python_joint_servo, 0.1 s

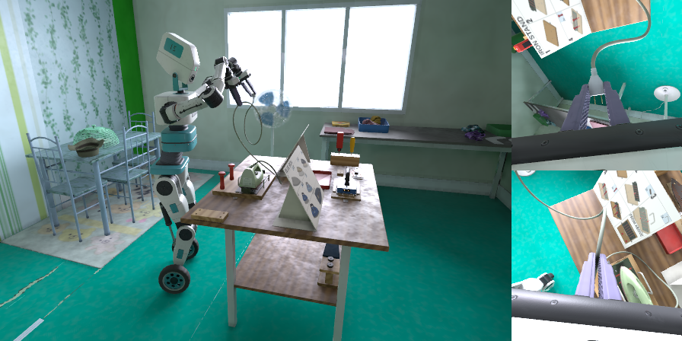R joints 110 32 -62 106 -80 100 41, 426 -60 444, 36 29 -89, 63 -78 0, 7. L joints 126 59 -85 101 -94 101 -74, 513 348 464, 56 14 -82, -78 42 -47, 26. Torso joints 389. Base. Camera 479 -2008 679, 2 95 -32, 100 -2 0
right.servo_j([1.920, 0.550, -1.078, 1.850, -1.391, 1.748, 0.721])
right.gripper.move(0.007)
left.servo_j([2.198, 1.036, -1.490, 1.769, -1.643, 1.759, -1.287])
left.gripper.move(0.026)
torso.move(0.389)
base.move(0.000, 0.000, 0.000)

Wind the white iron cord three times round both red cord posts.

right.servo_j([2.110, 0.573, -1.095, 1.785, -1.240, 1.778, 0.768])
right.gripper.move(0.000)
left.servo_j([2.209, 1.048, -1.496, 1.757, -1.662, 1.776, -1.311])
left.gripper.move(0.017)
